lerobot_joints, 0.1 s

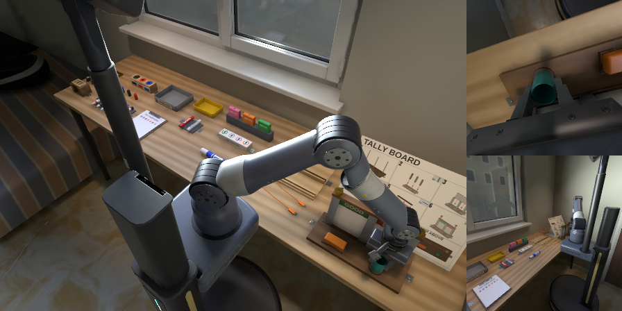R joints 64 61 74 0 46 -64, 287 -472 836, 0 0 -100, 1 100 0, 37. Torso joints 555. Base. Camera -342 -417 1792, 54 45 -71, 61 -79 -4
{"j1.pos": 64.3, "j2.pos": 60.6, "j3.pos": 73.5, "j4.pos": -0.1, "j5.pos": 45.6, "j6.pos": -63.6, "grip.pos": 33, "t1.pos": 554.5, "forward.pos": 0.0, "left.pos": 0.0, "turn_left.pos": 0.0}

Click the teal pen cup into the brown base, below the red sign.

{"j1.pos": 64.2, "j2.pos": 62.1, "j3.pos": 73.3, "j4.pos": -0.1, "j5.pos": 44.5, "j6.pos": -63.5, "grip.pos": 24, "t1.pos": 553.2, "forward.pos": 0.1, "left.pos": 0.0, "turn_left.pos": 0.0}
